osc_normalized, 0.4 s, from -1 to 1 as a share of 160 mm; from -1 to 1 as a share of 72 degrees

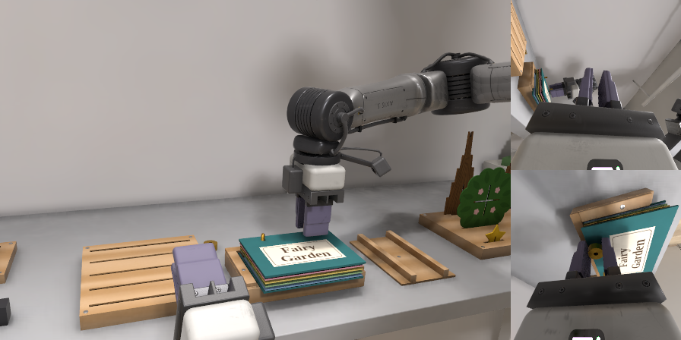R 462 -160 69, 0 0 -100, -77 64 0, 22. L 434 145 136, 73 -53 42, -34 25 91, 13. Base. Camera 181 430 343, 53 -80 -28, -83 -56 4

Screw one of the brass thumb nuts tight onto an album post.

[0.000, 0.002, -0.005, 0.000, 0.000, -0.080, 0.73, 0.000, 0.000, 0.000, 0.000, 0.000, 0.000, 0.72, 0.000, 0.000, 0.000]
